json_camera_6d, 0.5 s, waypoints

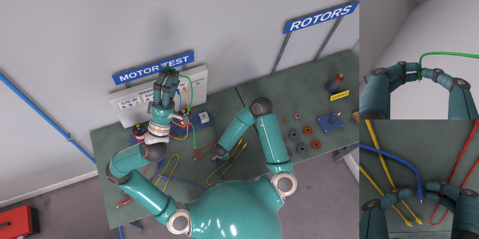R 241 200 1604, 17 23 96, -62 -73 29, 23, tips 0 -20 129, 12 19 130, -12 19 130. L -19 -128 725, 23 -91 -34, 30 -27 92, 4, tips 0 12 130, 12 -7 130, -12 -10 131. Base. Camera 1548, -5 -43 -90
{"right": {"position": [0.241, 0.200, 1.604], "rotation": [-0.770, 0.638, -0.018, -0.616, -0.734, 0.285], "gripper": 0.023, "thumb": [0.000, -0.020, 0.129], "index": [0.012, 0.019, 0.130], "middle": [-0.012, 0.019, 0.130]}, "left": {"position": [-0.019, -0.128, 0.725], "rotation": [0.927, 0.309, -0.213, 0.300, -0.267, 0.916], "gripper": 0.004, "thumb": [0.000, 0.012, 0.130], "index": [0.012, -0.007, 0.130], "middle": [-0.012, -0.010, 0.131]}, "base": [0.000, 0.000, 0.000]}

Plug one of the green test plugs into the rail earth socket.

{"right": {"position": [0.241, 0.181, 1.576], "rotation": [-0.770, 0.638, -0.018, -0.616, -0.734, 0.285], "gripper": 0.023, "thumb": [0.000, -0.020, 0.129], "index": [0.012, 0.020, 0.130], "middle": [-0.012, 0.020, 0.130]}, "left": {"position": [-0.019, -0.128, 0.725], "rotation": [0.927, 0.309, -0.213, 0.300, -0.267, 0.916], "gripper": 0.000, "thumb": [0.000, -0.011, 0.112], "index": [0.012, 0.009, 0.119], "middle": [-0.012, 0.011, 0.118]}, "base": [0.000, 0.000, 0.000]}
